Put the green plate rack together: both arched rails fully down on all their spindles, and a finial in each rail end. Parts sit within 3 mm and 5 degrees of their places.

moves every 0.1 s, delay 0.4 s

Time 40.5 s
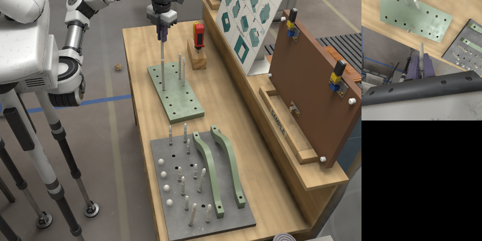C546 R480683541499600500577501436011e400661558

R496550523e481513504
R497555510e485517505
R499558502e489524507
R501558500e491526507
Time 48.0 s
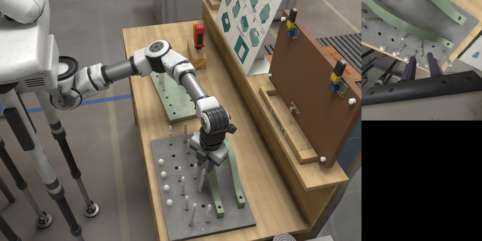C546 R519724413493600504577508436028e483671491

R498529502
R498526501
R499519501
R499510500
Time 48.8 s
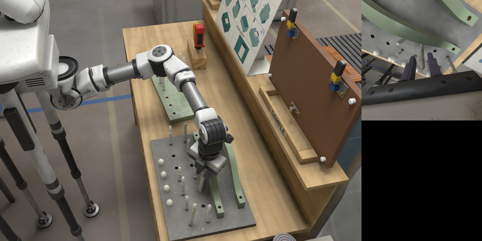C546 R519737414493600504577508436028e484677493

hold
hold
hold
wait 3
R501487499
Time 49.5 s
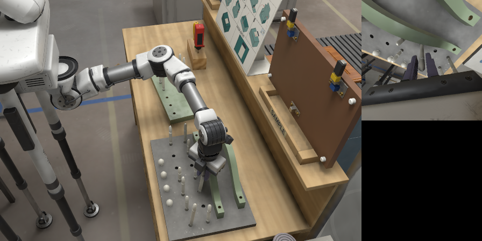C546 R519738414493600504577508437012e484678493

R502473499
R503457499
R504449499
R504442500
R504442503
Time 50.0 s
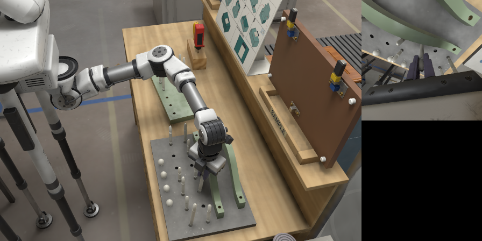C546 R519736414493600504577508437011e484677493

R503442507
R503443510
R503444514499500499500
R502446519
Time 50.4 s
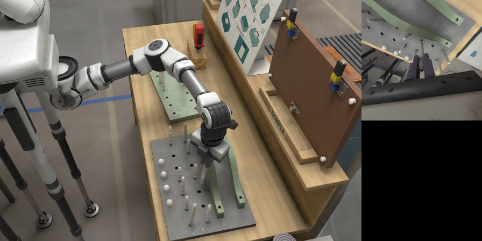C546 R520714414493600503577507436011e481666489

R500449528
R499455536500499500500
R498464544e483482526
R497474550500500499500
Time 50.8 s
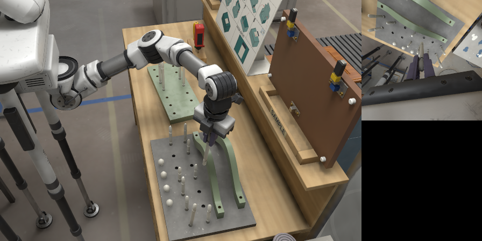C546 R521691418494600502576506436011e477657489

R495485555
R495493557
R494498558
R494499558499500500500
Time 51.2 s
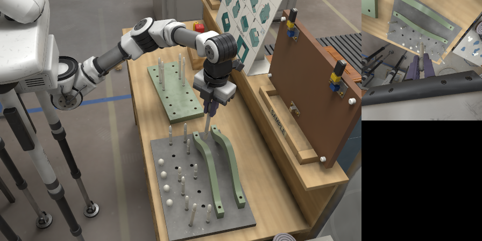C546 R521675431495600502577506436011e472651495

R494500559
R494500559
R494500558500500500500
R493499558
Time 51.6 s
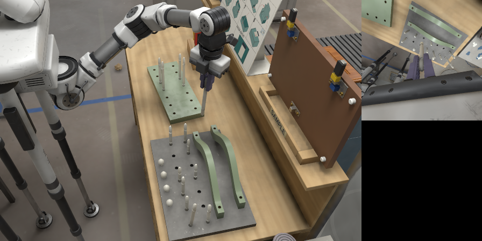C546 R518671453496600502577504436011e465649512

R493500558e473503529
R494500558500500499500e471501526
R494500558e471500523
R493500558e473501521
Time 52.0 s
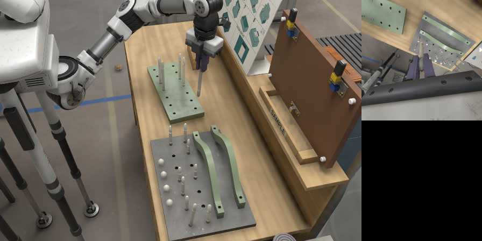C546 R516671477497600501577503436011e456652528

R493501558500500500500e474502519
R494504558e476504517
R494511556
R494519553500500499500
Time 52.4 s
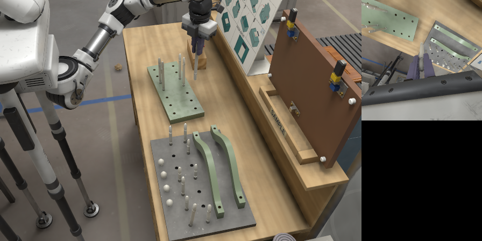C546 R513671503498600501577502436011e442653541

R495530548
R495538542
R496546533500500500500
R497551526e481516514
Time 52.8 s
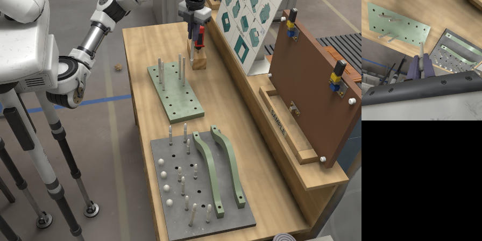C546 R510673523498600500577501436011e435655546

R498555519499500499500e481513512
R498556514e484519512
R498557509
R499556506
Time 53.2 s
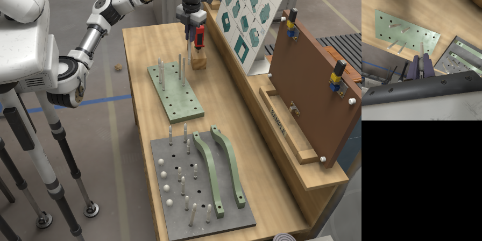C546 R508690542500600500577500436011e426666556

R499547502
R499535501
R500518500
R500507500
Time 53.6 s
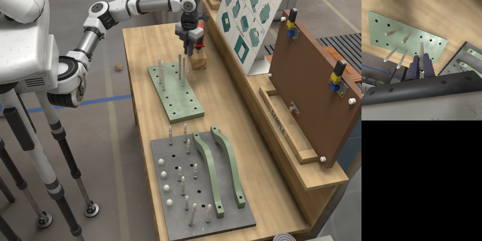C546 R508710547500600499577499436011e421672559

hold
hold
hold
R500508500
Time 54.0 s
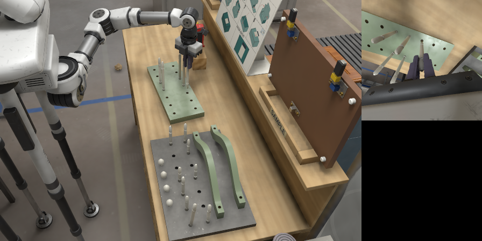C546 R507725548500600499577499436011e420680562

R500515500
R500519500
R500517500
R500517500
R500517500
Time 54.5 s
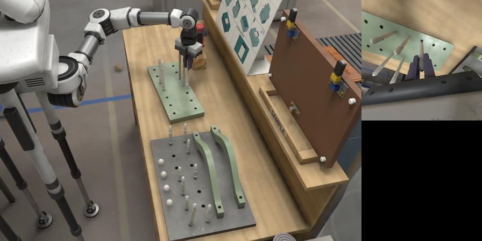C546 R507727548500600499577499436011e420681562

R500517500
R500520500
R500516500
R500509500
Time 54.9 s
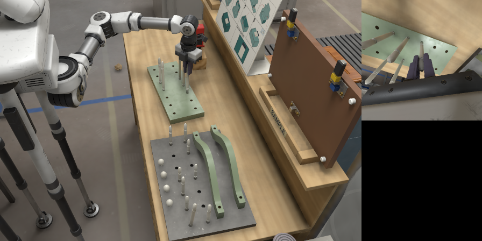C546 R508733548501600499577499436011e420684563

R500504501
R500501501
hold
R500500500500500500500
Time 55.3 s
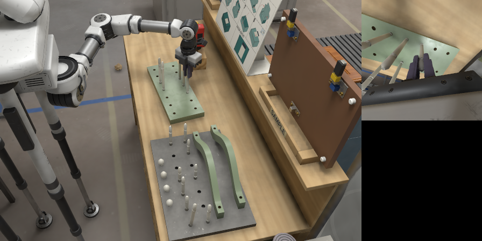C546 R508737548501600499577499436011e419686563

hold
hold
R500500500500500500517
hold
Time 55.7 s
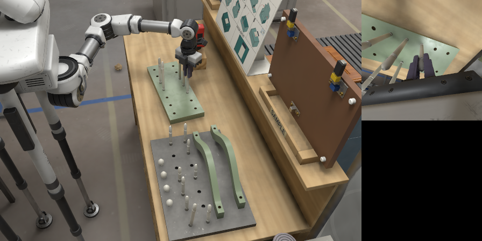C546 R508737548501600499577499436011e419686563

hold
hold
hold
hold
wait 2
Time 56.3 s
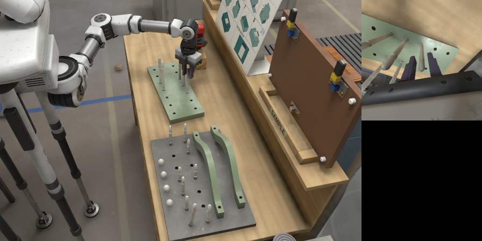C546 R508737548501600499577499436028e419686563

R500487500
R500474500
R500463498
R500462493
R501469478
R502480461
R502489448
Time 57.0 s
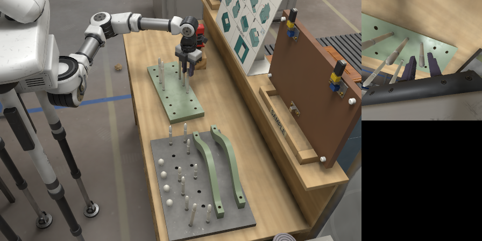C546 R508732548501600499577499436028e419683563

R502493443
R501495442500500501500
R501497441
R501499441500500501500
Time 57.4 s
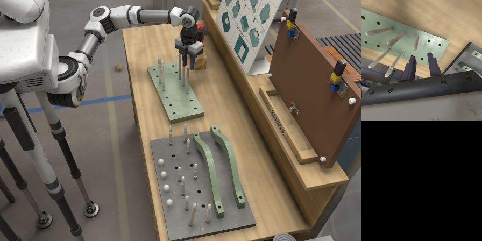C546 R508719537501600499577499436028e423676560

R501499441
R501499442501500501500
R501500442
R502500441
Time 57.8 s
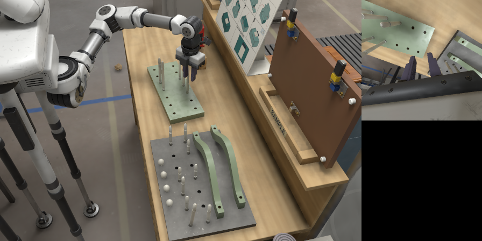C546 R508717517499600500577500436028e430673557

R502500441
R501500441500500501500
R500500442e532490468
R501500442
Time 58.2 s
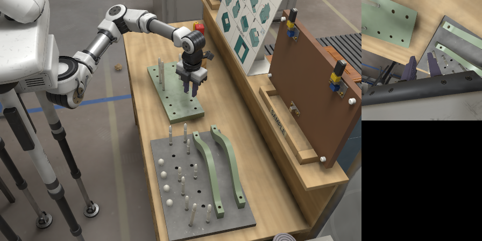C546 R509717493498600501577502436028e442670550

R501500441500500501500
R501501441
R501501441
R501501442500501500500
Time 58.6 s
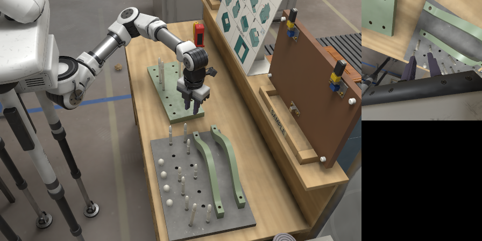C546 R509717466497600501577503436028e458665535

R501501442
R501501441501500501500
R501502441
R500502441
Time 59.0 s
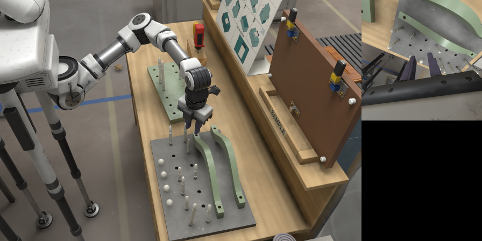C546 R510718446495600502577505436028e468664522

R500503442500500500500
R501503442
R501504442500500500500
R500505443500500500500
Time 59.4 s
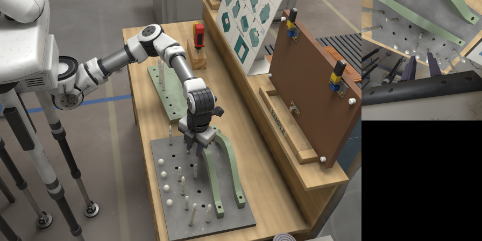C546 R510718419494600503577507436028e479665497

R500507447
R500511461500500500500
R500513476
R500509490
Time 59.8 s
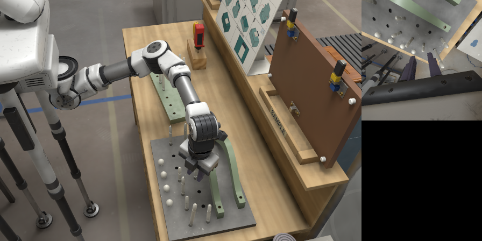C546 R511719396493600503577508436028e483668474

hold
hold
hold
R500508501
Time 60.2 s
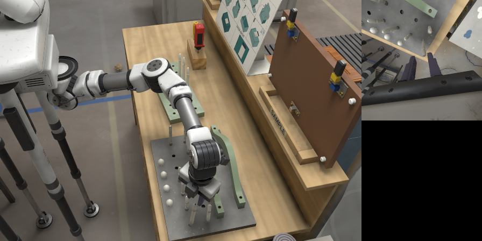C546 R511723381492600504577508436028e483671462

R500516501e501503502
R499525501
R499528501
R499526502
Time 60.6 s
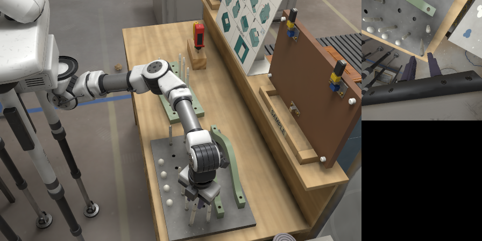C546 R511724381493600503577508436028e483671462

R499519502
R499510501
R499504500
hold
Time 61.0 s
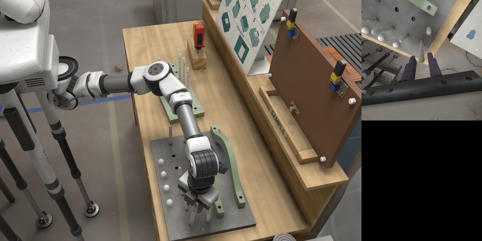C546 R510732381493600503577508436028e484674463

R500500500500500500472
hold
hold
hold
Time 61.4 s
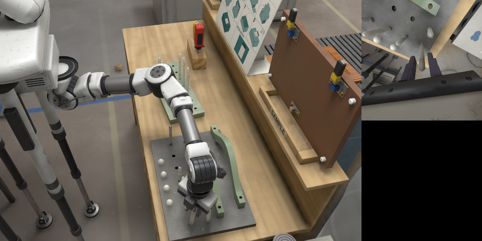C546 R510738382493600503577508436028e485676464

hold
hold
hold
hold
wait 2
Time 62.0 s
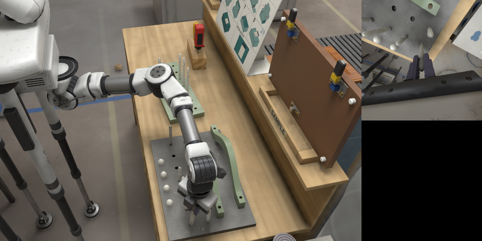C546 R510738382493600503577508436011e485676464

R501488499
R502475499
R503459501
R502451506
R501446514
R500449523
R498455533500500500500
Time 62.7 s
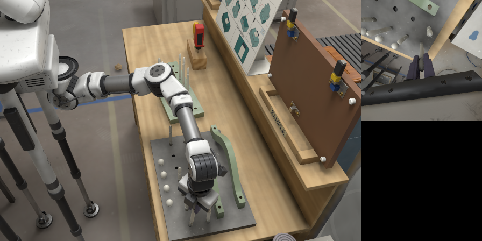C546 R510733381493600503577508436011e484674463

R496462540
R494470547500500500500
R493476550499500500500e493490549
R492483553e494500553
